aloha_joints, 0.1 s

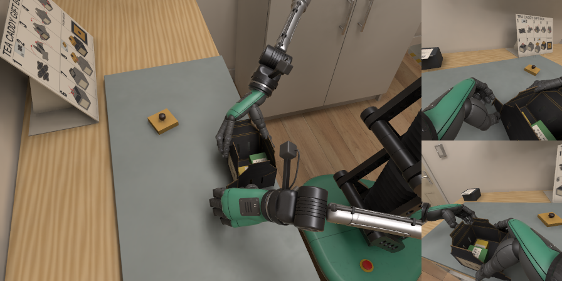R joints 46 46 -71 100 36 -25 82, 511 -31 77, 2 71 -71, 100 -2 1, 95, tips 16 -9 124, 21 103 125, 4 99 126, -12 98 123, -28 105 102. L joints 35 28 -39 79 63 -43 25, 575 65 63, -7 -64 -77, -99 10 1, 28, tips 15 -26 124, 20 -68 124, 4 -68 125, -12 -69 121, -28 -70 109. Torso joints 313. Base. Camera 713 454 742, -14 -62 -77, -97 25 -2
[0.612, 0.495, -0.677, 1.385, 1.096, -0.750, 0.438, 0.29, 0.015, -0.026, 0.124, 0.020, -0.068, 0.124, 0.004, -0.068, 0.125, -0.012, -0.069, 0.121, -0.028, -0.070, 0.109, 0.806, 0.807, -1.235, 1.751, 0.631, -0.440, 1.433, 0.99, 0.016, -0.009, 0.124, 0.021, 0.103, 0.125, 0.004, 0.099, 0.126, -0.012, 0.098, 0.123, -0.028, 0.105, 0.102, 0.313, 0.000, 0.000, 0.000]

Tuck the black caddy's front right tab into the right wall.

[0.593, 0.508, -0.671, 1.415, 1.060, -0.741, 0.487, 0.26, 0.015, -0.028, 0.124, 0.021, -0.067, 0.125, 0.004, -0.067, 0.125, -0.012, -0.067, 0.121, -0.028, -0.069, 0.109, 0.805, 0.802, -1.237, 1.741, 0.634, -0.442, 1.434, 0.84, 0.016, 0.006, 0.127, 0.020, 0.097, 0.127, 0.004, 0.096, 0.126, -0.013, 0.097, 0.122, -0.029, 0.106, 0.102, 0.313, 0.000, 0.000, 0.000]
